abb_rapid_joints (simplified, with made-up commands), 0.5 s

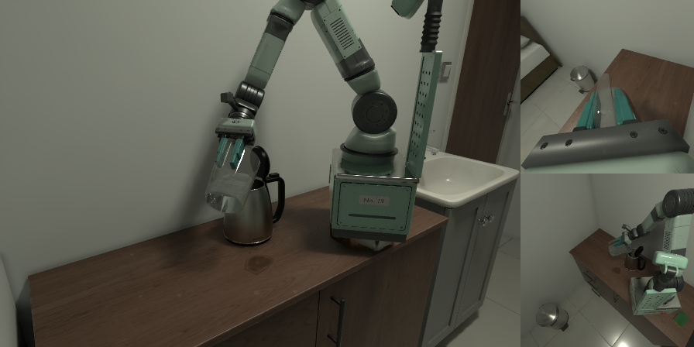R joints 2 25 14 132 85 45 30, 365 211 1084, 9 80 -59, 99 -11 0, 26. Camera 149 985 1341, 16 -93 -34, -99 -17 0
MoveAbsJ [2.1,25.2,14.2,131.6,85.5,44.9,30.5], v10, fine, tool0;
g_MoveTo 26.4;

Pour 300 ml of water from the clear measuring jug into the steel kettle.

MoveAbsJ [4.8,25.6,15.0,132.3,86.2,48.2,28.2], v30, fine, tool0;
g_MoveTo 0.5;
